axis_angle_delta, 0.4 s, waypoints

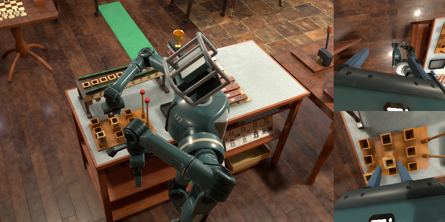R 409 -312 175, 3 -29 -96, -94 -33 7, 43. L 292 297 511, 0 0 -100, 0 -100 0, 110. Base. Camera 283 1056 1577, -8 -70 -71, -100 9 2

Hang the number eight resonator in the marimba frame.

right position: 0.1 0.6 -1.8; rotation: -0.82 -0.13 -0.55 4.7; gripper: 5.6
left position: 0.0 0.0 0.0
base: 0.0 0.0 0.0
